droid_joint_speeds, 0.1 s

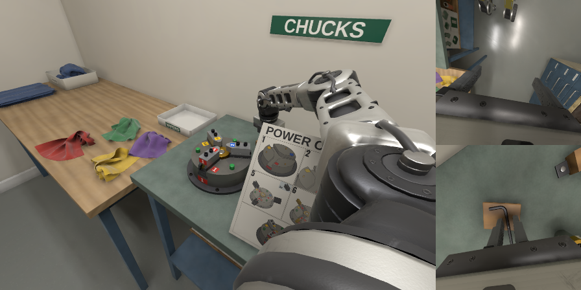R joints 87 76 -121 45 -77 63 73, 333 -718 896, -5 -19 -98, -97 24 0, 20. L joints 154 38 -118 95 138 -102 50, 357 188 1307, 0 0 -100, 0 100 0, 110. Torso joints 469. Base. Head -53 36. Camera 93 -70 1359, 49 -65 -58, -79 -61 0

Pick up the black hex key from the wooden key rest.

[0.26, 0.14, 0.04, 0.22, -0.27, 0.18, 0.12, 0.81, 0.00, 0.00, 0.00, 0.00, 0.00, 0.00, 0.00, 0.00, 0.000, 0.000, 0.000, 0.00, 0.00, 0.00]
